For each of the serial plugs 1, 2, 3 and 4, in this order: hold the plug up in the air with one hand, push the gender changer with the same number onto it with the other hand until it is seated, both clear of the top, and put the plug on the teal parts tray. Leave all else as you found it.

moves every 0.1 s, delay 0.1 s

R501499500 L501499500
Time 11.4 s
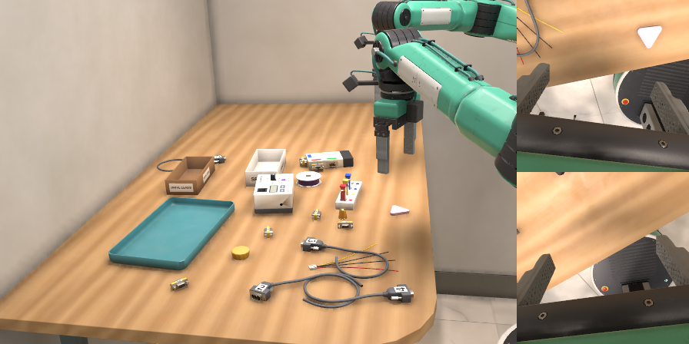C521 R577599613500600500559500581110e651554669 L562601520499600500559501581110e592568435

B501500502
B505500509
B511499518
B517499527
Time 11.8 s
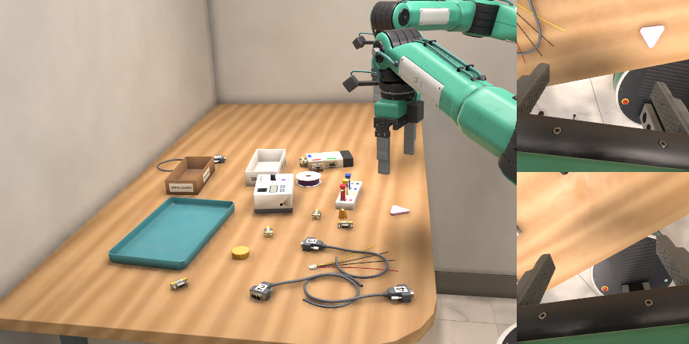C521 R575599612500600500558500582110e649554669 L562601518499600500557501582110e593568434

B522499536
B527500545
B532500552
B536500559
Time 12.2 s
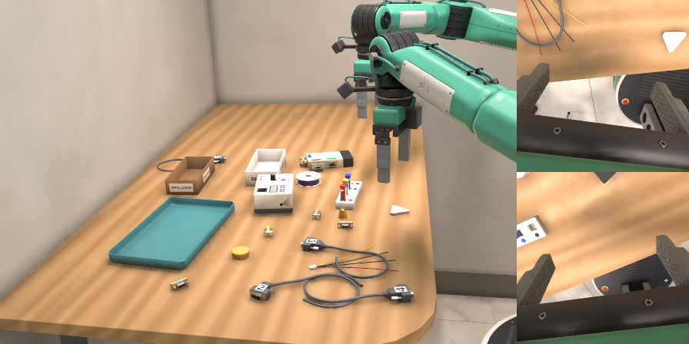C521 R561599602501600500548500587110e631554667 L558601508499600500548501588110e598568428

B540500566
B543500572
B546501577
B549501581
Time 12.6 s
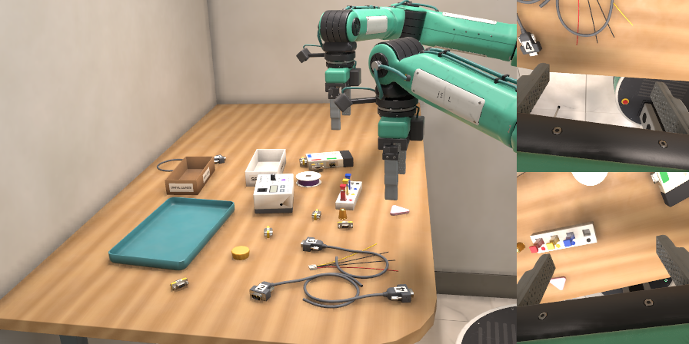C521 R540599582501600500530500595110e597554660 L555601489499600500530501595110e609568419

B550501583
B552501585
B551501584
B551501585
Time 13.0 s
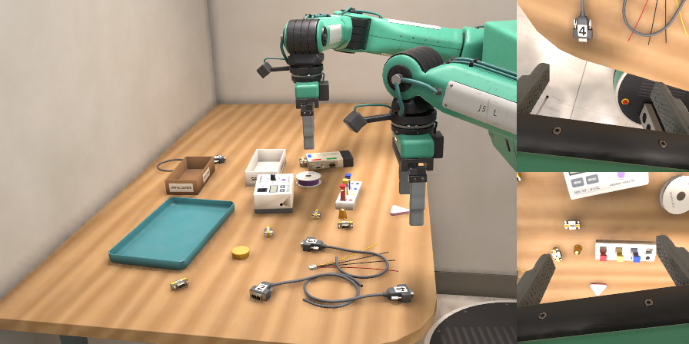C521 R519599552501600500507499600110e557554641 L557601466500600500506500600110e626568410

B550501584
B549500581
B547500578
R501499502 B545500573
